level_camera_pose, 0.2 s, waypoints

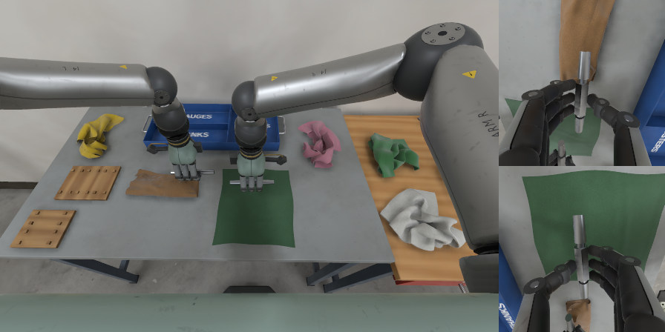R 7 577 351, 1 100 -1, 2 -1 -100, 16, tips 0 -16 144, 23 17 146, 0 17 146, -23 17 146. L -186 571 387, 1 100 0, 0 0 100, 16, tips 0 16 144, 23 -17 146, 0 -17 146, -23 -17 146. Base. Head 0 54. Camera 665, 0 82 58, 100 0 0
R502644338501600499502499400016t500500500i500500500m500500500r500500500 L454643347501600500500500600016t500500500i500500500m500500500r500500500 B500500500 E500500

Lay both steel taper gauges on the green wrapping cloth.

R503651338501600499500499400001t500518492i500488496m500490497r500489496 L453642347501600500500500600001t500484493i500509497m500509497r500512495 E499500
